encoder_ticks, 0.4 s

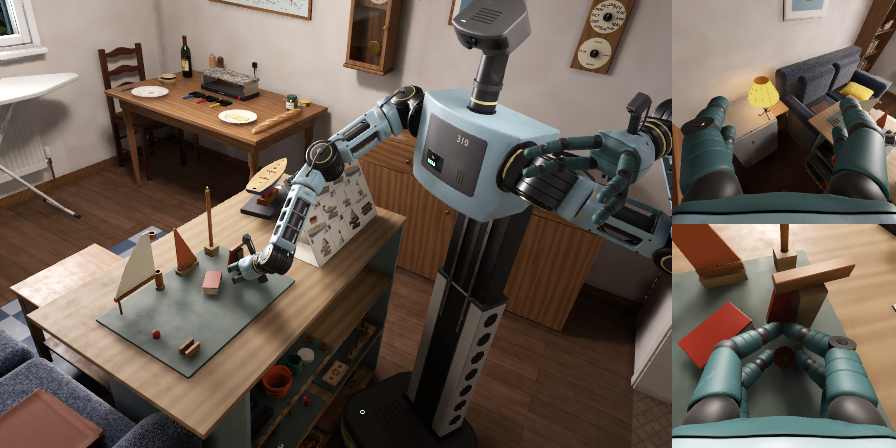R joints 60 14 -108 47 -141 82 44, 546 -307 40, 20 -74 -64, -96 -26 0, 0, tips 19 -8 128, 19 6 127, -19 18 130, -19 -17 131. L joints 117 127 -51 134 -65 72 -80, 307 410 645, 94 -10 -33, -9 -100 3, 112, tips 19 66 131, 19 -66 131, -19 -66 131, -19 66 131. Torso joints 928. Base. Camera 900 751 924, -45 -71 -54, -87 49 8
2728,2205,815,2579,441,2979,2545,0,19,-8,128,19,6,127,-19,18,130,-19,-17,131,3374,3498,1468,3570,1309,2873,1143,112,19,66,131,19,-66,131,-19,-66,131,-19,66,131,928,0,0,2048

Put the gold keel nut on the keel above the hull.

2770,2258,820,2688,447,3032,2554,18,19,-17,132,19,17,131,-19,16,132,-19,-17,132,3374,3498,1468,3570,1309,2873,1143,112,19,66,131,19,-66,131,-19,-66,131,-19,66,131,928,0,0,2048
